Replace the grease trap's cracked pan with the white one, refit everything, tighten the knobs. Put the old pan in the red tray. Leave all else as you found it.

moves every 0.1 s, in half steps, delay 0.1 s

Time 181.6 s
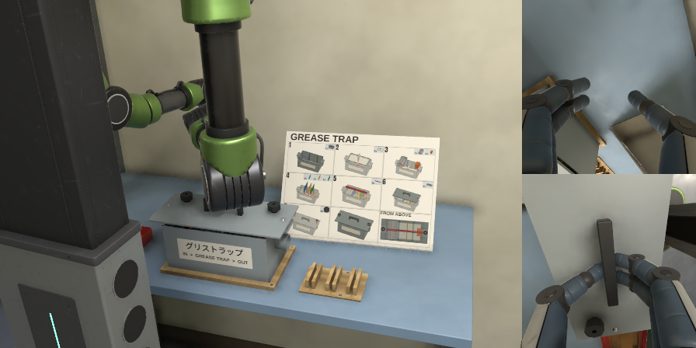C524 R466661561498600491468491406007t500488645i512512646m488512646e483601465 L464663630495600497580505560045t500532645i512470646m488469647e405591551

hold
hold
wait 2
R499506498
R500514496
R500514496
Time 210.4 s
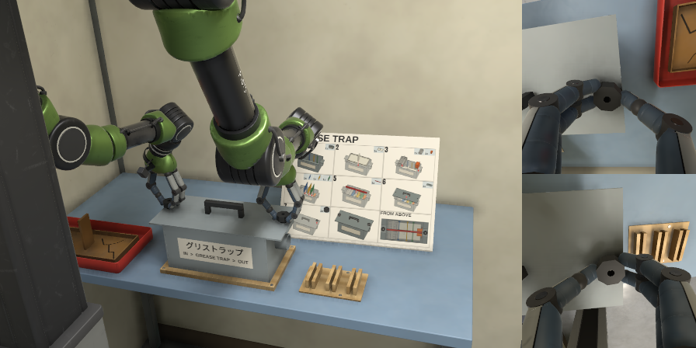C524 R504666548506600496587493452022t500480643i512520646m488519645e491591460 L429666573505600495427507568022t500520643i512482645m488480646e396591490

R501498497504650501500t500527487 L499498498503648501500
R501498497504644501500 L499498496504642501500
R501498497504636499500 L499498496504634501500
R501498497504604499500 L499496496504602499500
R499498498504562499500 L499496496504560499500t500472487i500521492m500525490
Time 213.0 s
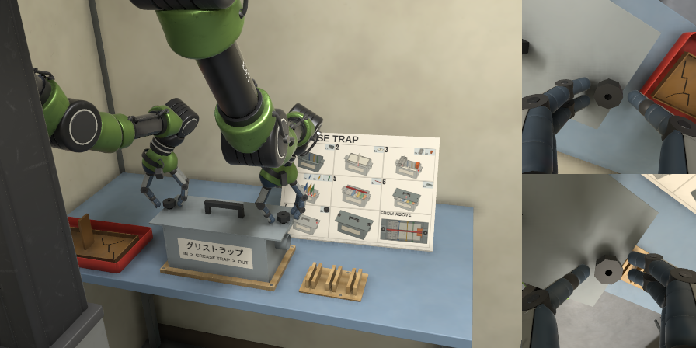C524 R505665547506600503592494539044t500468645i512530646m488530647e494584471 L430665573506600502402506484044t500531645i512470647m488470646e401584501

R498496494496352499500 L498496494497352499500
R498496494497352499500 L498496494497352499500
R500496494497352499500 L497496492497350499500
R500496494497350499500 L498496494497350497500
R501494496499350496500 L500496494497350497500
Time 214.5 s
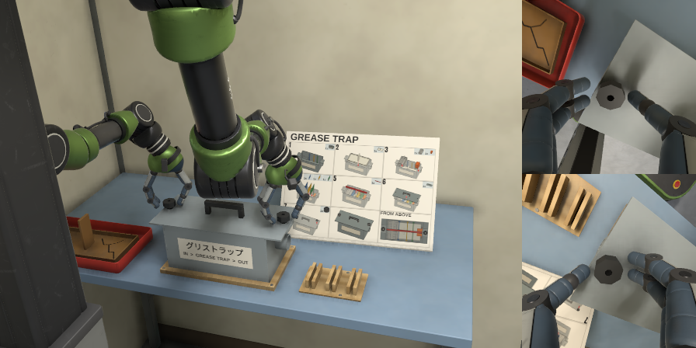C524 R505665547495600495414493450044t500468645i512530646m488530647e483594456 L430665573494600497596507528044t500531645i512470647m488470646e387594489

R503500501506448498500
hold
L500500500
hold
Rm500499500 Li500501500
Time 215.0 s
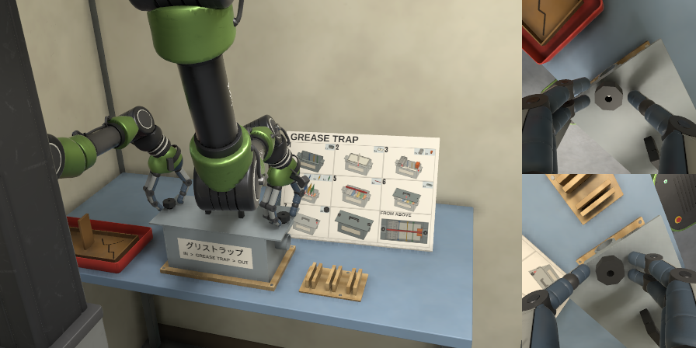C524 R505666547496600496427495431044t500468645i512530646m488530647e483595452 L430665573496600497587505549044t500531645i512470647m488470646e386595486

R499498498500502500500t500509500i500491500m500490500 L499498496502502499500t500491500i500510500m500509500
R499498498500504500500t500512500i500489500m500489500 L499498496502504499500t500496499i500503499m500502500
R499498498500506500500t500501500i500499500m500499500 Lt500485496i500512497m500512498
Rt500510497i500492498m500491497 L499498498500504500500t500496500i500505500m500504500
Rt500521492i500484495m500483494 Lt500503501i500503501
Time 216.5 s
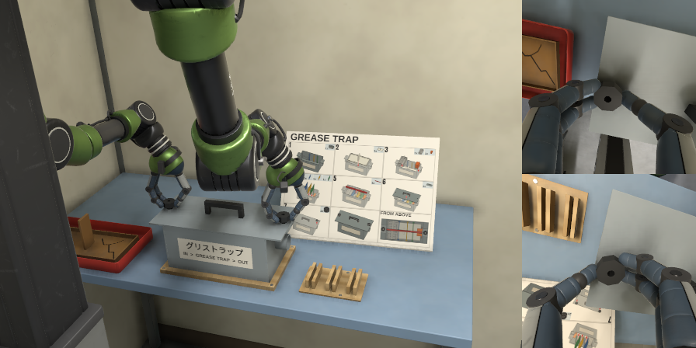C524 R505666547494600502402494518022t500480644i512520645m488519646e483589465 L430666573494600504591507459022t500520643i512482645m488481646e389589498

R499498496497650499500 L497496497498650501500
R497496497497650499500 L497496497498650501500
R497496497497650499500t500526488i500478492 L495496497496650501500t500471486m500524490
R497496497498650501500 L495496497496650501500
R497496497498650501500 L495496497497650503500
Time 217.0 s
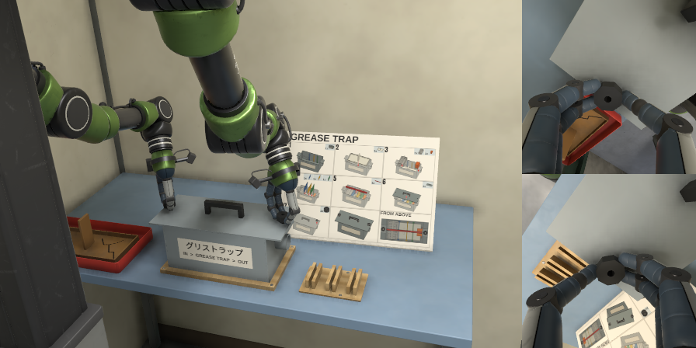C524 R505666547499600506468494594022t500480644i512520646m488519646e487578480 L430666572500600507509507401022t500520643i512482645m488481646e397578511

R497496497499650503500 L495496497499650503500
R497498497499650503500t500525489i500479492m500479492 L495496497499650503500
R497498499499650503500 L496496499499650503500
R497498499499650503500 L496496499501650504500
R499498498501650502500 L496496499501648504500
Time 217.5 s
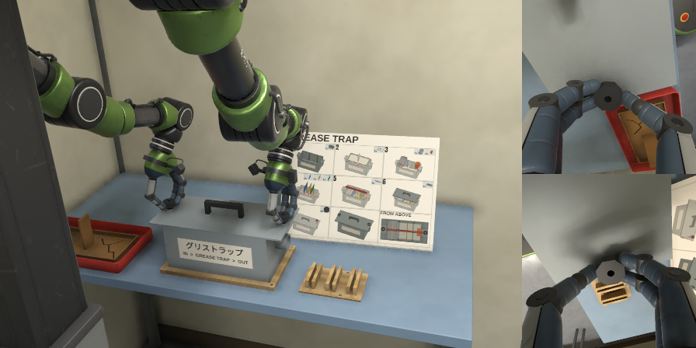C524 R504666547505600504566494575022t500480644i512520646m488519646e493578479 L430666573506600503418506444022t500520643i512482645m488481646e403578509

R499498498501650502500 L496496499501648504500
R499498498501650502500t500524489i500480492m500480492 L496496501501648504500
R500498500501650504500 L498496501501650502500
R500498500503650501500 L498496501501650502500
R501498497503652501500 L498496501503648501500
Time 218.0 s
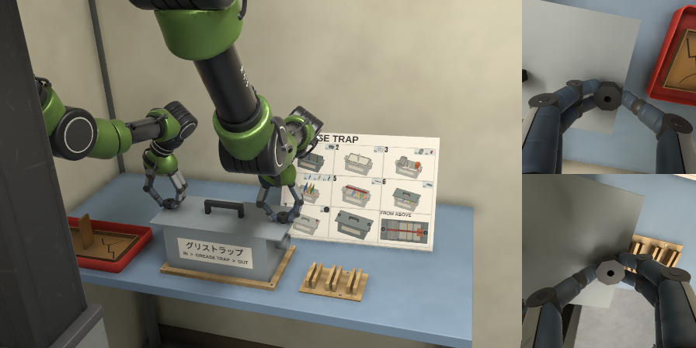C524 R504666548506600498598494480022t500480644i512520646m488519646e493589464 L429666573506600497411506544022t500520643i512482645m488480646e398589494

R501498497503652501500 L499496498503648501500
R501498497503650501500 L499496498503648501500t500472487i500522491
R501498497504646501500 L499496498503644501500
R501498497504640499500 L499496498504638501500
R501498497504620499500 L499496498504618499500
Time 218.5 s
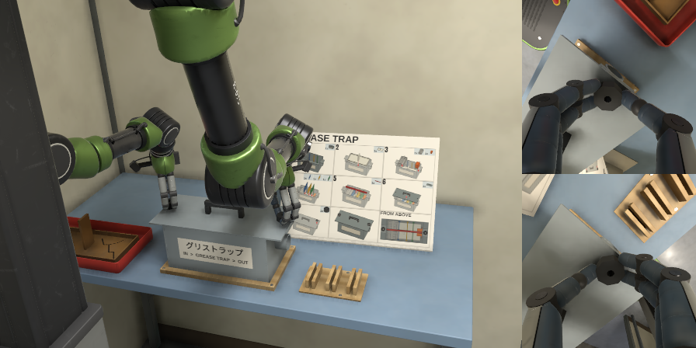C524 R505666548501600493531493405022t500480644i512519646m488519646e487595451 L430666573500600494493506600022t500520643i512482645m488480646e390595484

R499498498504578499500 L499496498504578499500
R499498498504540499500
Lt500473488i500521491m500524490
hold
Lm500523490
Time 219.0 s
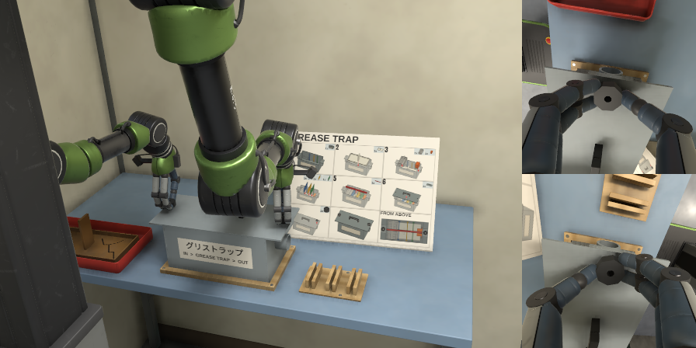C524 R505666548500600495497495400022t500480644i512519646m488519646e485596449 L430666573498600496527505596022t500520644i512482645m488480646e388596482

Rt500521492i500483494m500483494 Lt500477490i500518493m500520492
R499496498500498500500t500509497i500493498m500492498 L499496498500498500500t500490497i500508498m500509498
R499496498500494500500t500499500i500501500m500501500 L499496498500494500500t500501500i500499500m500499500
Rt500498500i500502500m500502500 Lt500502500i500498500m500498500
R499496498500494500500t500498500i500503500m500503500 L499494498500494500500t500503500i500497500m500498500
R499494496500464500500t500497500i500503500m500504500 L499494496500464500500t500503500i500497500m500497500
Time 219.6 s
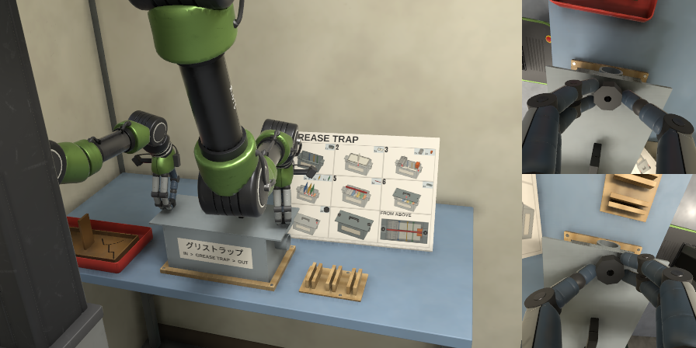C524 R505666548500600495499495400027t500477644i512522646m488521646e485596449 L430666573498600495524505597027t500523644i512480646m488477646e388596482

R499492496500424500500t500492500i500508500m500509500 L497492497499424498500t500508501i500491500m500493500
R499494496500388500500t500492501 L497494497499388498500t500506501i500491500m500492500
R497496499501366502500t500495501 L497496499500366500500t500505501m500495500
R498498501503356501500t500498501 L498498501501356502500
R498496501503352501500 L498498501501352502500
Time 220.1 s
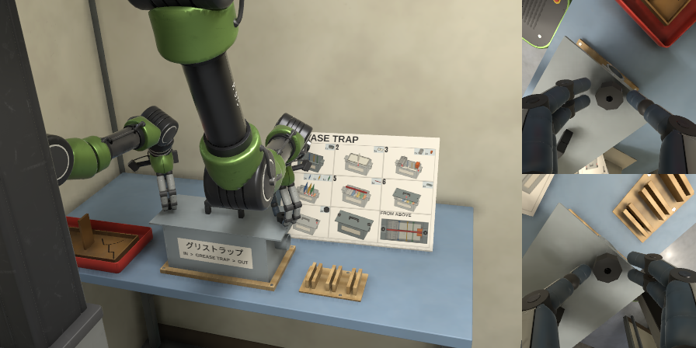C524 R504665547504600494558493419044t500469645i512530646m488530646e488595453 L429665573503600494463506593043t500530645i512470646m488470646e391595484

R497496499501352502500 L497498499501352502500t500501500
R497496499501352502500 L497498497501352502500
R497496497499352503500 L497496497501352502500
R498496494499352503500 L496496495499350503500
R498496494498352501500 L496496495498350501500
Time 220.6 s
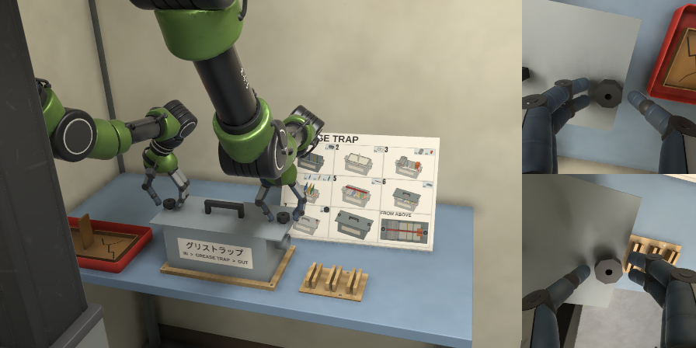C524 R505665547506600502599493510044t500469646i512530646m488531646e493587466 L430665573506600500401506513044t500531645i512470646m488470646e400587497

R498496494498350501500 L498498494498352501500
R498496494497350499500 L497498492497352499500
R498496494496352499500 L497496492496352499500
R498496494497352499500 L497496492497352499500
R501496496497352499500 L498496494497350499500
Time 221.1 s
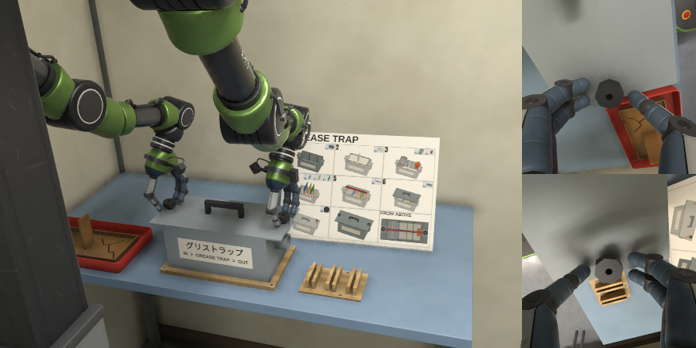C524 R505665547501600506530494595044t500469646i512530646m488531646e492576481 L430665573502600506448506415045t500531645i512470646m488470646e402576512

R501496496499350496500 L500496494497350497500
R501496496499350496500 L500496494499350496500
R501496496499350496500 L501496496499352496500
R503498495499352496500 L501498496499352496500
R503498497501352497500 L503498497499352496500
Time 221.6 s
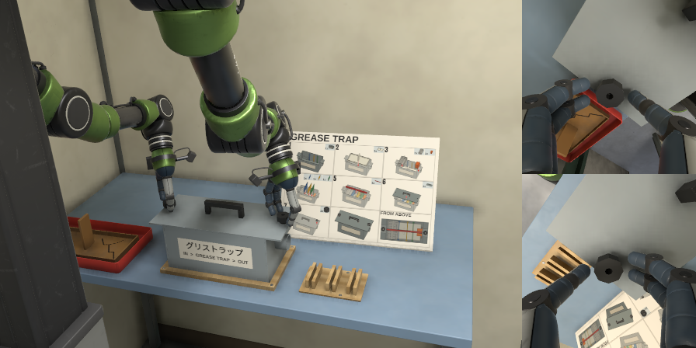C524 R505665547496600505440494579044t500469646i512530646m488531646e486581478 L430665573497600506540507408045t500531645i512470646m488470646e396580509

R503498497501352497500 L501498497501350496500
R502498499501350497500 L503498497501350497500
R502498499501350497500 L501498497501350497500
R500500500503350497500 L501500497501352497500
R500504500504352499500 L502504499503354497500
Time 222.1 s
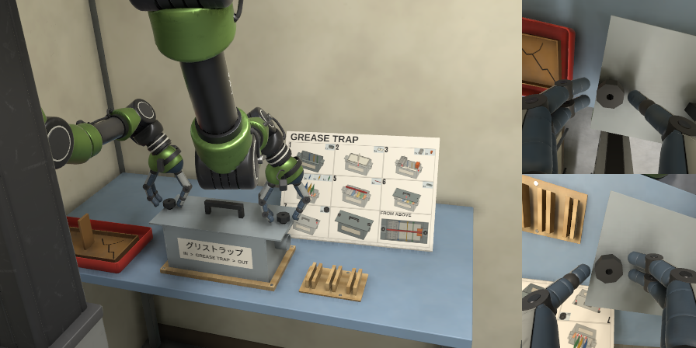C524 R505665547494600497403493476044t500469646i512530646m488531646e482592459 L430665573493600499600507500045t500531645i512470646m488470646e387592493

R502504499503386497500 L503504501503386497500
R503502501506432498500 L503502501505430496500
hold
hold
R499500498500498500500
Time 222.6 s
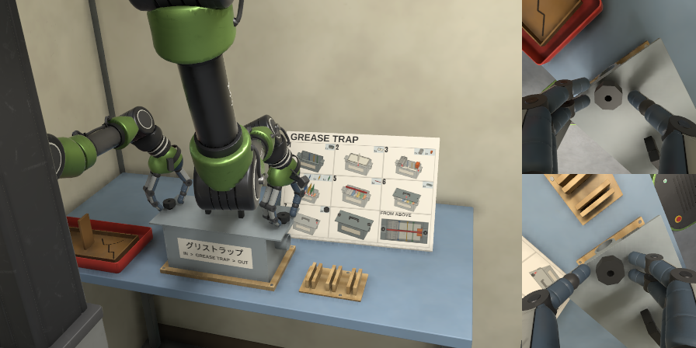C524 R505666547496600497427495432044t500469646i512530646m488531646e483595452 L430666573496600498587505550045t500531645i512470646m488470646e386595486

R499498498 L499498498
hold
Rt500506500i500495500m500495500 L501498497500502500500t500494500i500505500m500506500
R499498498502504499500t500512500i500489500m500488500 L499498498500504500500t500488500i500511500m500511500
Rt500508500i500492500m500492500 L499498498500506500500i500511500
R499498498500504500500t500511497i500492498m500492498 Lt500494498i500504499m500505499
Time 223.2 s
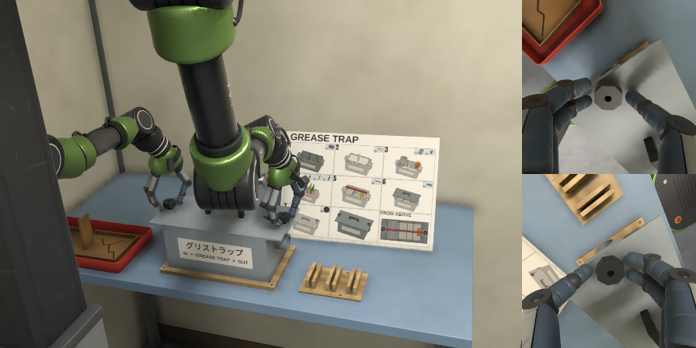C524 R505666547496600497427495432031t500476646i512524646m488524646e483595452 L430666573496600498587505549031t500524645i512476646m488477647e386595486

Rt500501500i500497500m500500501 Lt500485494i500511497m500512496
Rt500510497i500494498m500493498 Lt500475488i500518493m500520492
Rt500520492i500485496m500484495 Lt500472486i500520492m500523491
Rt500525488i500480493m500479492 Lm500523491
R499498496500514500500t500519492i500485495m500485495 L499496496500514500500t500475488i500517493m500522491
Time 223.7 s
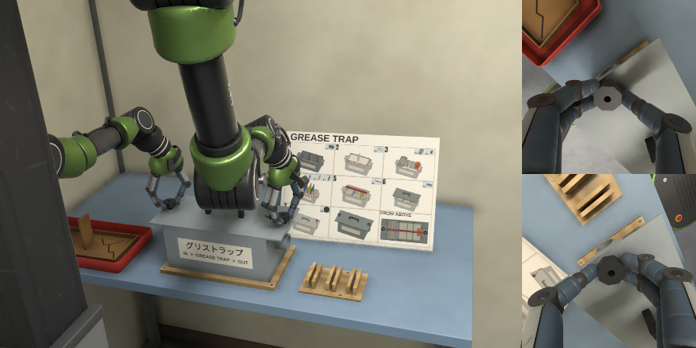C524 R505666548496600496426495433023t500480645i512521646m488521646e483595453 L430666573495600498588505547023t500520644i512481645m488479646e386595486

R499498496500554500500m500485495 L498496494501554502500t500473487i500519493m500523491
R498498494500598500500t500518493 L498496494501598502500t500474488i500518493m500522491
R498498494500632500500t500520492i500484495m500484494 L498496494500630500500t500472486i500520492m500524490
R498498494500648500500t500522491i500483494m500482494 L499496496499646498500
R498498494499652498500t500523490i500482493m500481493 L499496496497652499500
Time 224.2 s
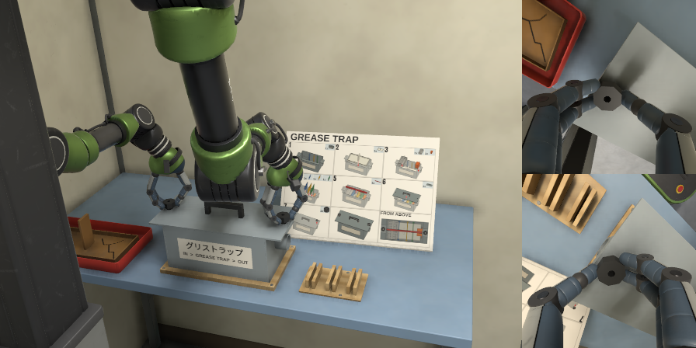C524 R505666547493600499402493480023t500481644i512520646m488521646e483591461 L430666573493600501600507496022t500520644i512482645m488480646e388591494

R497498497499654498500t500522490 L497496497497654499500
R497498497497654499500i500483494 L497496497497654499500
R497498497497654499500m500482493 L497496497498654501500
R497496497497654499500 L495496497498654501500
R497496499497654499500 L496496499496654501500
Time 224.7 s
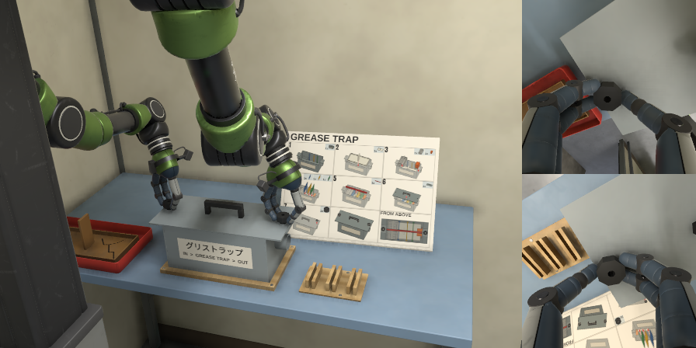C524 R505666547495600505429493570023t500481644i512520646m488520646e485583474 L430666572497600506553507415022t500520644i512482645m488480646e393583507

R497496499498654501500 L496496499496654501500t500473487i500519492
R497496499498654501500 L496496499499654503500
R499496498499656503500t500523490i500482493 L496496499499654503500
R499496498499656503500 L496496499499654503500
R499498498499656503500 L496496501501654504500
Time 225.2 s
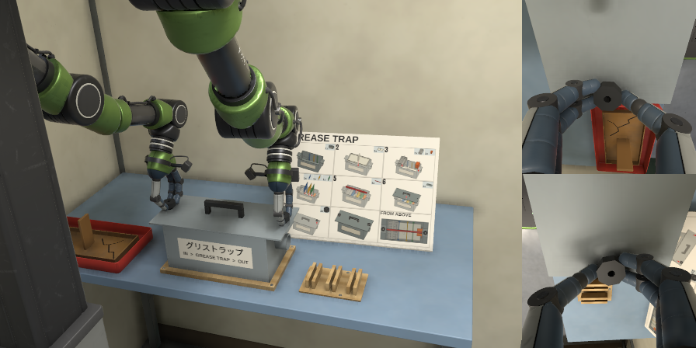C524 R504666547503600506539493592023t500481644i512520646m488520646e493577481 L430666572504600505441506420022t500520644i512482645m488480646e403576511

R499498498499654503500 L496496501501654504500
R499498498501654502500 L498496501501654504500
R501498497501654502500 L498496501501654504500
R501498497503656503500 L498496501503654501500
R501498497503652503500 L500496500503650501500
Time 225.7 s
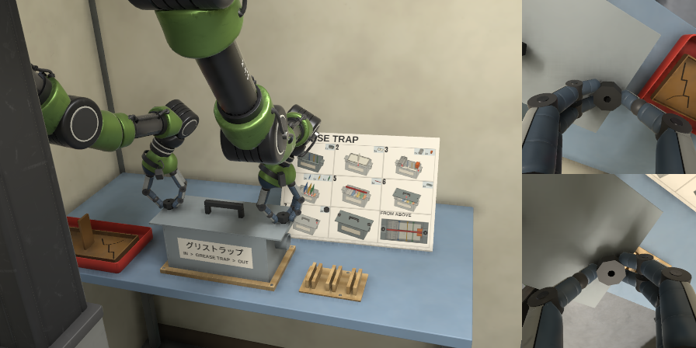C524 R504666548507600501598493519023t500480644i512520646m488520646e494584471 L429666573506600499400506504022t500520644i512482645m488480646e401584501

R501496496503640501500 L500496500503638501500t500476489i500517493m500521491
R501498496503622501500 L500496500503620503500t500480492i500515495m500518493
R501496496503600501500 L500496500503596501500
R501496497503576501500 L499496498503572501500t500477490i500518493m500521492
R501496497503546501500 L499496498502544499500t500473487i500520491m500524490
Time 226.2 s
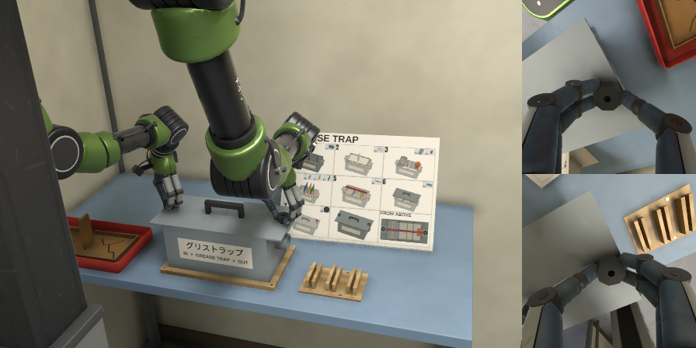C524 R504666548504600496569494428023t500480644i512520646m488520646e489594455 L430666573502600495449506586023t500520644i512481645m488479646e393593487

L499496498
R501498496502510499500 L499496498502510499500
Lt500474488i500519492
hold
R501496496500504500500
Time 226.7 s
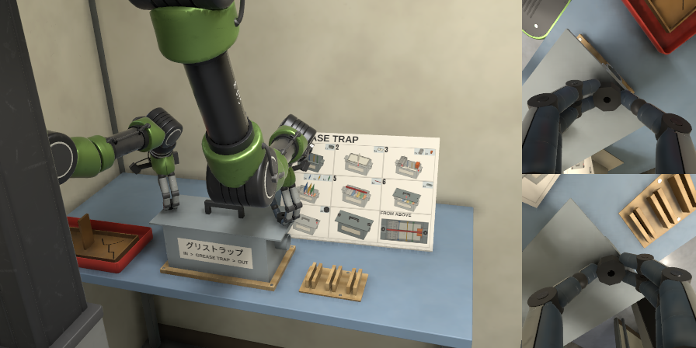C524 R504666548503600496559495419023t500480644i512520646m488520646e489594454 L429666573502600495461505592022t500520644i512482645m488479646e392594486

R501498496500530500500 L501496497500530500500
R501498497500568500500 L501496497500566500500
R501496497500574500500 L501496497502572499500
R501496497502552499500 L501496497502550499500
hold
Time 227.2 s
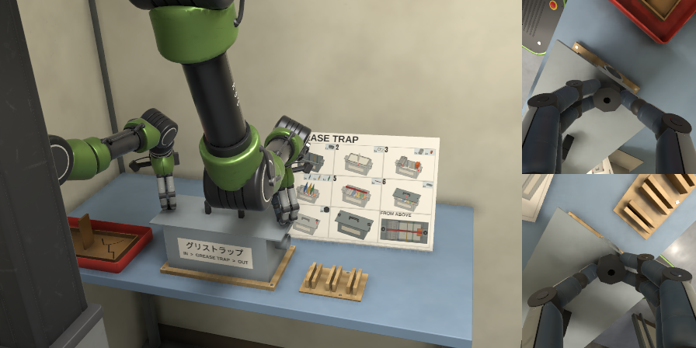C524 R504666548502600494537494407023t500480644i512521646m488519646e487595451 L429666573501600494485506599022t500520644i512482645m488480646e390595484

hold
hold
hold
Rt500515494i500487496m500489496 L503494497500504500500t500483493i500512495m500516494
Rt500504499i500497499m500497499 Lt500496499i500503499m500504499
Rt500499500i500501500m500501500 Lt500501500i500499500m500499500
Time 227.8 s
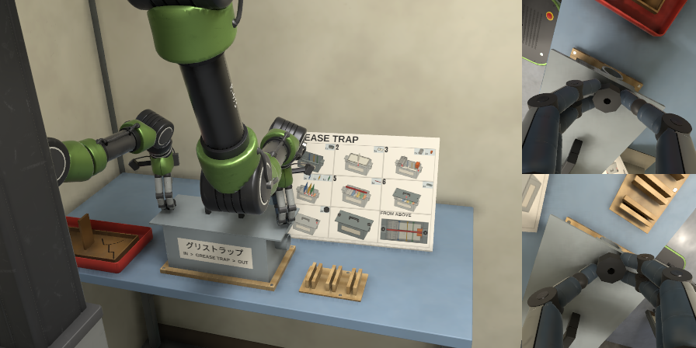C524 R504666548501600495529495404023t500480644i512521646m488519646e487596451 L429666573500600495494505600022t500520644i512482645m488479646e390595483

R506494498t500498500i500502500m500502500 Lt500502500i500498500m500498500
R504496499500504500500t500497500i500503500m500503500 Lt500503500i500497500m500497500
R503490497t500495500i500505500m500505500 L501490497t500505500i500494500m500495500
R502464493t500485500i500514500m500515500 L498464494t500516500i500483500m500486500
R501434483t500484500 L489436487t500515501i500484501m500487500
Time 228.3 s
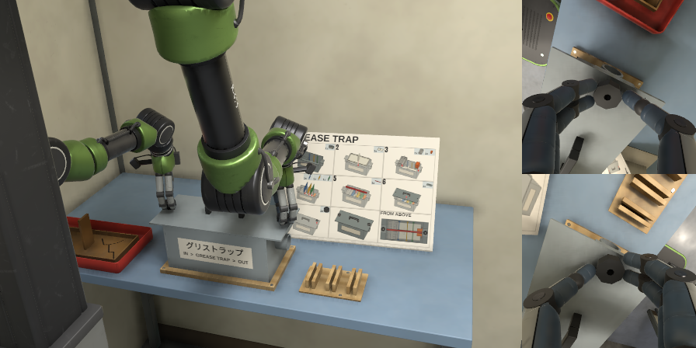C524 R505664548501600495527495404039t500472645i512528646m488527646e487596450 L430664573500600495495505600039t500529644i512474645m488472646e390596483

R502416449t500489500i500510500m500511500 L465418459t500510501m500490500
R505416412 L441416431i500495501
R507428394 L431428419
R507444401 L435446425
R505466431 L455468447
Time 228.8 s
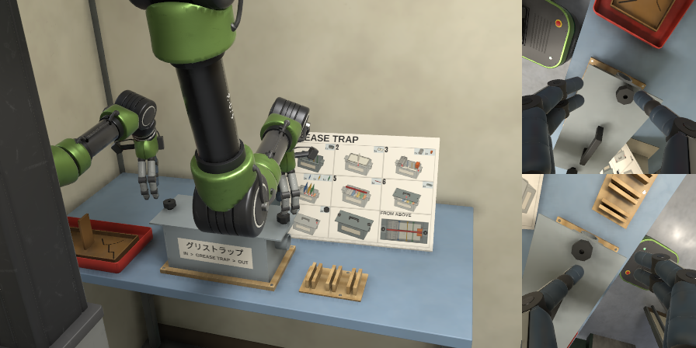C524 R506649533501600496527496404059t500461645i512538646m488537646e484600436 L420649562500600495495505600059t500539645i512462647m488463646e382600470

hold
hold
hold
hold
hold
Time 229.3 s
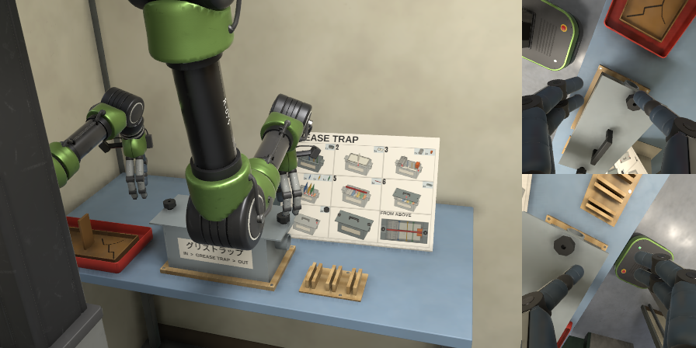C524 R506647529501600495527495404060t500461645i512538646m488537646e483600433 L417647559500600495495505600059t500539645i512462647m488463646e380600467

hold
hold
hold
hold
hold
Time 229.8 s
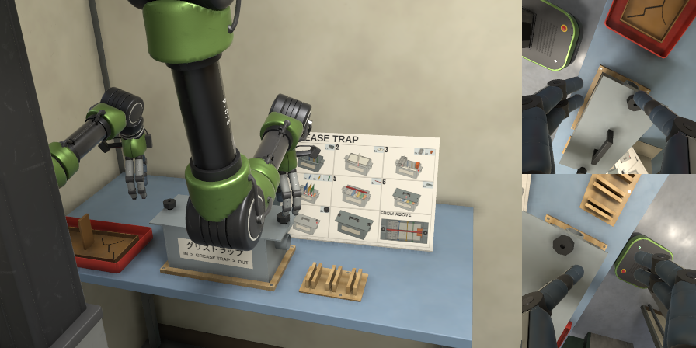C524 R506647529501600495527495404060t500461645i512538646m488537646e483600433 L417647559500600495495505600059t500539645i512462647m488463646e380600467

hold
hold
hold
hold
hold
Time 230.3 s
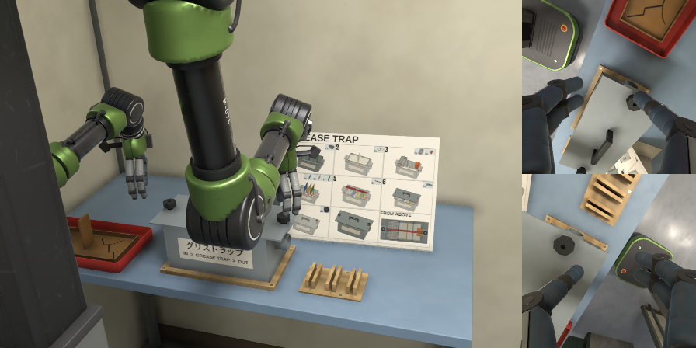C524 R506647529501600495527495404060t500461645i512538646m488537646e483600433 L417647559500600495495505600059t500539645i512462647m488463646e380600467

hold
hold
hold
hold
hold
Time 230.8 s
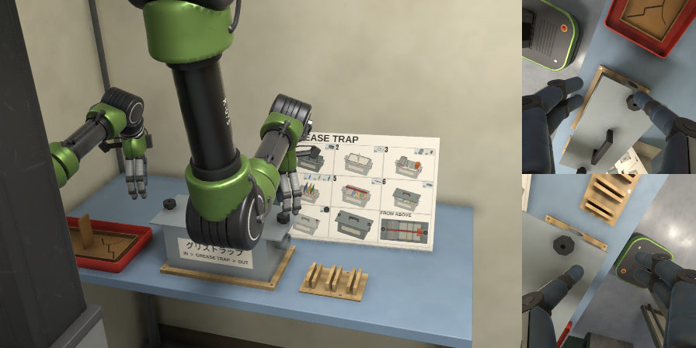C524 R506647529501600495527495404060t500461645i512538646m488537646e483600433 L417647559500600495495505600059t500539645i512462647m488463646e380600467

done
